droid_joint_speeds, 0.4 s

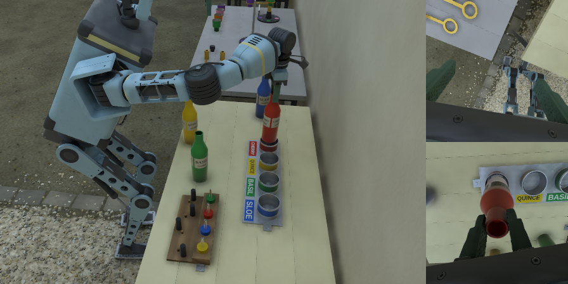R joints 133 25 -90 62 -83 101 -142, 631 -209 249, 0 -1 -100, 0 -100 1, 28. L joints 15 135 34 103 135 -92 33, 422 327 379, 0 0 -100, 0 -100 0, 110. Torso joints 373. Base. Camera 347 -1322 945, 5 78 -63, 100 -6 1

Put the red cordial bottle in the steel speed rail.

[-0.16, 0.05, -0.03, 0.13, -0.07, -0.16, 0.06, 0.80, 0.00, 0.00, 0.00, 0.00, 0.00, 0.00, 0.00, 0.00, 0.000, 0.000, 0.000, 0.000]
